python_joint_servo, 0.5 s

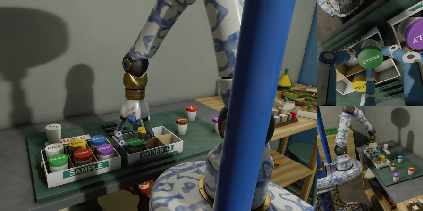R joints -11 15 7 130 -3 36 -10, 384 102 77, 0 0 -100, 86 51 0, 45, tips 0 -29 147, 26 16 147, -28 17 147. Torso joints 513. Base. Camera -250 398 453, 81 -48 -34, -50 -87 4
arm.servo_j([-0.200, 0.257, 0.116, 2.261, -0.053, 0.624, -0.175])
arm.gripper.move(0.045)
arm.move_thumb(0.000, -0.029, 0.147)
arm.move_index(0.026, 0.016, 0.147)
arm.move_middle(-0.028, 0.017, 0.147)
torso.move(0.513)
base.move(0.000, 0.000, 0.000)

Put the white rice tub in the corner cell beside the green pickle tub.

arm.servo_j([-0.200, 0.256, 0.116, 2.262, -0.053, 0.624, -0.175])
arm.gripper.move(0.057)
arm.move_thumb(0.000, -0.036, 0.147)
arm.move_index(0.032, 0.019, 0.147)
arm.move_middle(-0.032, 0.018, 0.147)
